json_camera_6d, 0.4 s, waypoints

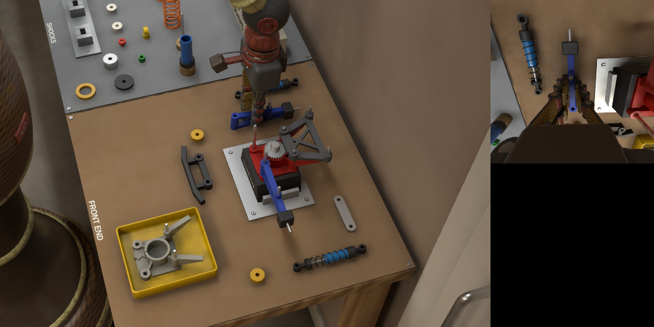R 18 -96 1498, -6 59 81, 30 78 -55, 11. Camera 1191, 2 -58 -82
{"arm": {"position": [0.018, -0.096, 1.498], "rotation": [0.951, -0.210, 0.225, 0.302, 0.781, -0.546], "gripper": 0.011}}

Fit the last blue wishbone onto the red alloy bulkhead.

{"arm": {"position": [0.019, -0.099, 1.494], "rotation": [0.951, -0.210, 0.226, 0.302, 0.781, -0.546], "gripper": 0.007}}
